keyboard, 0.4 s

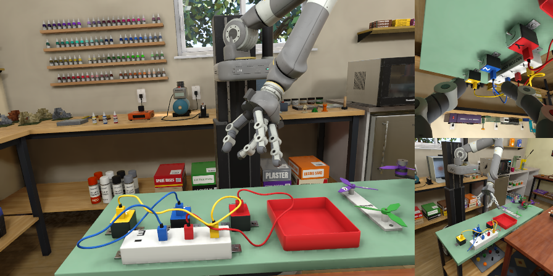R 66 188 656, -59 74 -32, 47 0 -88, 48, tips 0 -37 176, 30 125 157, 0 35 178, -30 125 157. Base. Camera 354, -1 23 97, 100 6 0

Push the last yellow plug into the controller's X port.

esc
